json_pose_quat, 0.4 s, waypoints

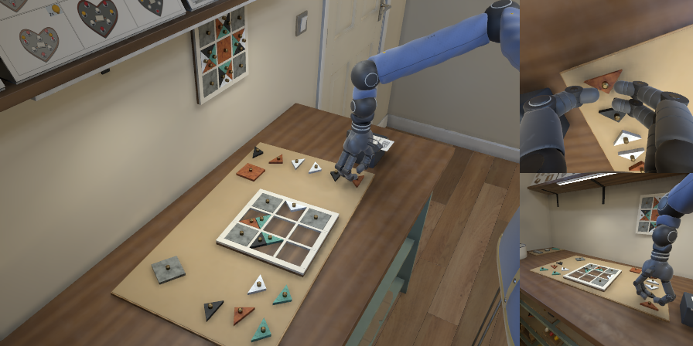R 531 -603 39, -1 0 -100, 55 83 0, 20, tips 0 -22 159, 15 20 160, -15 20 160. Base. Camera 444 764 1004, 24 -77 -58, -96 -29 -1
{"arm": {"position": [0.531, -0.603, 0.039], "rotation": [0.004, -0.287, -0.958, 0.001], "gripper": 0.020, "thumb": [0.000, -0.022, 0.159], "index": [0.015, 0.020, 0.160], "middle": [-0.015, 0.020, 0.160]}, "base": [0.000, 0.000, 0.000]}

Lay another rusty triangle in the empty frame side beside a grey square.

{"arm": {"position": [0.532, -0.603, 0.035], "gripper": 0.018, "thumb": [0.000, -0.020, 0.159], "index": [0.015, 0.018, 0.160], "middle": [-0.015, 0.018, 0.160]}}
